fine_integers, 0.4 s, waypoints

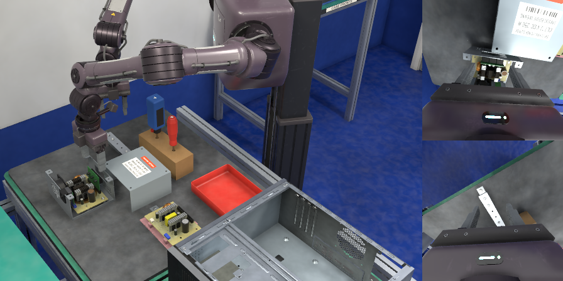R 464 -79 102, 0 0 -100, -99 -11 0, 61. L 534 177 116, 0 0 -100, -53 85 0, 77. Base. Camera 445 1506 1183, -15 -78 -61, -98 18 2
46391,-7945,10206,-23381,20983,-21,6061,53363,17653,11565,8723,-30174,38,7687,0,0,0

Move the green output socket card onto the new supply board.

46355,-7970,10196,-23375,20975,-12,6061,53913,17924,11216,7689,-30464,-79,7687,-3,2,5
